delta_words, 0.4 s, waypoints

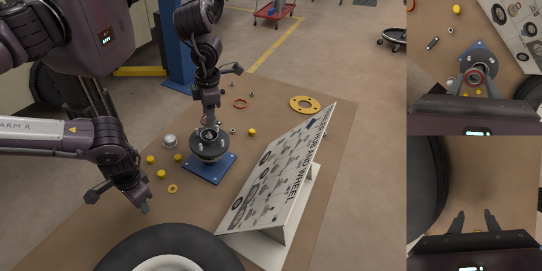R -205 592 320, 0 100 0, -74 0 68, 46. L -1 456 537, 0 100 0, 19 1 -98, 50. Base. Camera 664, -3 71 71, 100 4 0

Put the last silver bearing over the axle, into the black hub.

R right 1 up 1 away 1 ccw 1 L right 1 down 22 near 18 tipaway 0 close 11 B499500500
